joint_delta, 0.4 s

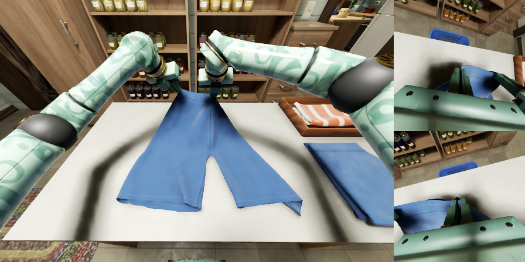R joints 113 14 -94 74 -140 95 36, 691 -71 156, 53 -8 -84, -5 -100 6, 9. L joints 89 20 -54 77 89 -94 -112, 703 80 166, 49 -35 -80, -20 -93 30, 3. Torso joints 218. Base. Head 0 46. Camera 201 0 432, 70 0 -72, 0 -100 0

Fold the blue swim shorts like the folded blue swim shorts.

R525483443485471549502496 L463487536485504576422497 B500500500
